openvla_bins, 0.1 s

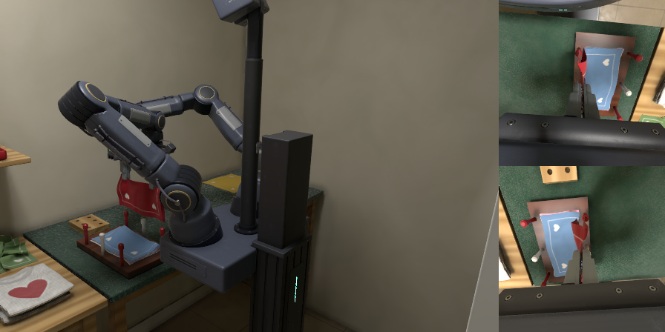R -456 37 1380, -4 96 27, 62 -19 76, 2. L -331 66 1287, -4 96 26, -63 18 -76, 2. Base. Camera 680, 4 -96 -27

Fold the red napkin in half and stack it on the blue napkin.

128 128 128 128 128 128 8 128 128 128 128 128 128 0 128 128 128
